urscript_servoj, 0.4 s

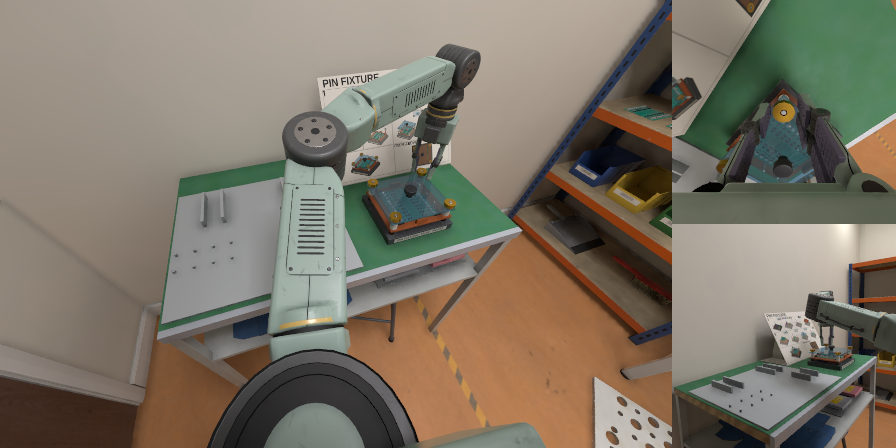R joints 3 105 90 62 76 97 -25, 749 -361 94, 0 0 -100, -65 -76 0, 34. Torso joints 556. Base. Camera 233 -15 503, 66 -13 -74, -19 -98 0
servoj([0.0441, 1.8355, 1.5709, 1.0881, 1.3350, 1.6955, -0.4362])
rq_move(184)
set_torso([0.556])
set_base([0.000, 0.000, 0.0000])

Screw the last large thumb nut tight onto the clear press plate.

servoj([0.0442, 1.8705, 1.6288, 1.0872, 1.2758, 1.6610, -1.3929])
